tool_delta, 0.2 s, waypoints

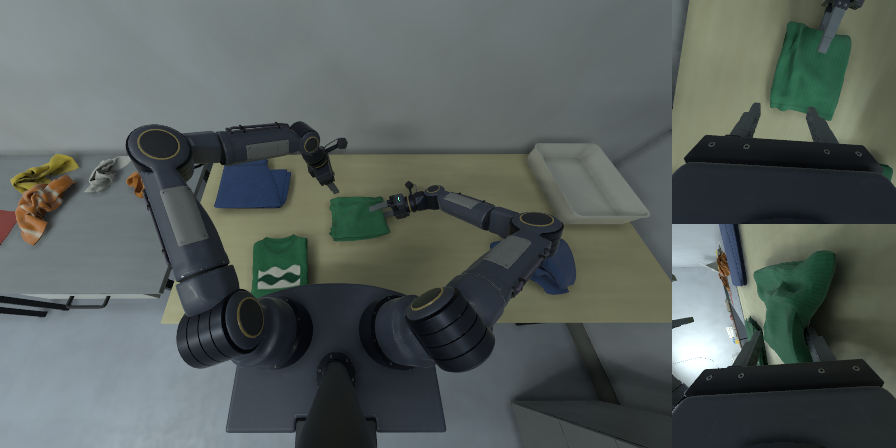R 157 768 456, -88 47 0, 47 88 4, 62. L -10 630 500, 34 94 9, 20 2 -98, 66. Base. Head 0 62. Camera 813, 0 88 47, 100 0 0

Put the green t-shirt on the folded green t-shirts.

R500500500500500500482 L500500500 B500500500 E500500
